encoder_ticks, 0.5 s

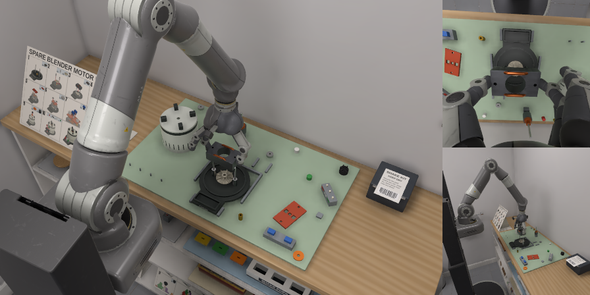R joints 5 32 -6 116 -7 44 -108, 513 -78 163, -9 1 -100, 11 99 0, 89, tips 0 -59 176, 30 95 176, 0 53 178, -30 95 176. Torso joints 934. Base. Camera -338 -505 1197, 61 31 -73, 43 -90 -2
2101,2410,1981,3363,1972,2547,814,89,0,-59,176,30,95,176,0,53,178,-30,95,176,934,0,0,2048

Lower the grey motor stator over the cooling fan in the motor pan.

2102,2415,1982,3364,1974,2540,816,75,0,-32,173,30,95,176,0,12,169,-30,94,176,934,0,0,2048
